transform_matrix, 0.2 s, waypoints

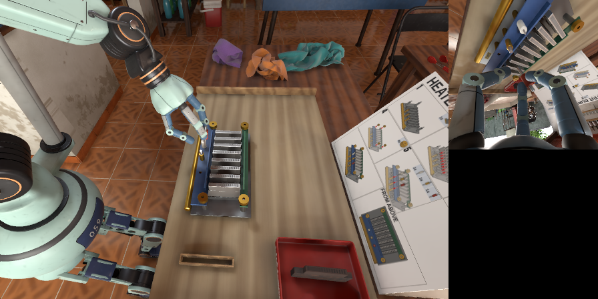R 398 121 175, 50 -19 -84, 86 18 47, 24, tips 0 -32 146, 12 6 146, -13 5 146. Base. Camera 488 -250 566, -6 63 -77, 100 5 -3
matrix: -0.067 0.862 0.503 0.398 0.965 0.184 -0.186 0.121 -0.253 0.473 -0.844 0.175; gripper: 0.024; thumb: 0.000 -0.032 0.146; index: 0.012 0.006 0.146; middle: -0.013 0.005 0.146
base: 0.000 0.000 0.000

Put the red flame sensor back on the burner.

matrix: 0.225 0.772 0.594 0.382 0.968 -0.106 -0.229 0.090 -0.113 0.626 -0.771 0.159; gripper: 0.009; index: 0.005 0.004 0.142; middle: -0.007 0.005 0.143
